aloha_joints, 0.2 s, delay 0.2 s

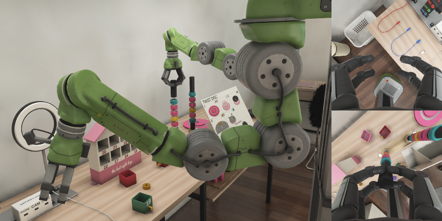R joints 35 66 25 17 127 139 -133, 591 -557 354, 0 1 -100, -71 -70 0, 2, tips 19 -10 131, 18 8 131, -18 8 131, -18 -8 131. L joints 23 -13 82 59 124 139 -135, 517 399 308, 29 19 -94, 54 -84 0, 52, tips 18 34 133, 18 -33 133, -18 -34 133, -18 34 133. Torso joints 750. Base. Camera 40 833 674, 38 -88 -29, -92 -39 -4
[0.407, -0.232, 1.434, 1.035, 2.157, 2.422, -2.357, 0.41, 0.018, 0.034, 0.133, 0.018, -0.033, 0.133, -0.018, -0.034, 0.133, -0.018, 0.034, 0.133, 0.616, 1.155, 0.437, 0.292, 2.221, 2.419, -2.314, 0.02, 0.019, -0.010, 0.131, 0.018, 0.008, 0.131, -0.018, 0.008, 0.131, -0.018, -0.008, 0.131, 0.750, 0.000, 0.000, 0.000]

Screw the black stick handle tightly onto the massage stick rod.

[0.406, -0.232, 1.433, 1.035, 2.157, 2.421, -2.356, 0.41, 0.018, 0.034, 0.133, 0.018, -0.033, 0.133, -0.018, -0.034, 0.133, -0.018, 0.035, 0.133, 0.616, 1.137, 0.428, 0.311, 2.233, 2.403, -2.302, 0.00, 0.018, -0.002, 0.125, 0.019, -0.007, 0.121, -0.017, -0.008, 0.120, -0.017, 0.007, 0.121, 0.750, 0.000, 0.000, 0.000]
